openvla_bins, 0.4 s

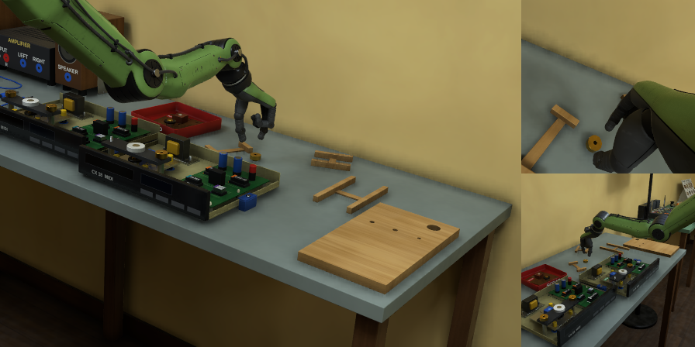R -19 -87 1947, -9 93 36, 84 -13 53, 20, tips 15 23 124, 15 71 125, 6 44 74, -10 41 66. Base. Camera 682, 8 -93 -37

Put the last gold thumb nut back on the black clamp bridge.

134 150 141 130 122 125 51 128 128 128 128 128 128 128 128 128 128 128 128 128 128 128
